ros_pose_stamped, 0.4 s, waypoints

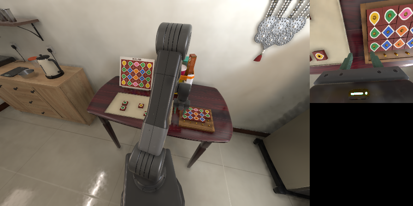R 429 -256 79, 0 -1 -100, -34 -94 1, 54. Base. Camera -88 -11 733, 70 -8 -71, -11 -99 0
pose: {position: {x: 0.4290, y: -0.2564, z: 0.0792}, orientation: {x: 0.985, y: -0.171, z: -0.002, w: 0.003}}
gripper: {position: 0.0540}
base: {forward: 0.0000, left: 0.0000, turn_left: 0.000}

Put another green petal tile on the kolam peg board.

pose: {position: {x: 0.4697, y: -0.1127, z: 0.0704}, orientation: {x: 0.984, y: -0.177, z: -0.001, w: -0.002}}
base: {forward: -0.0002, left: -0.0001, turn_left: 0.000}
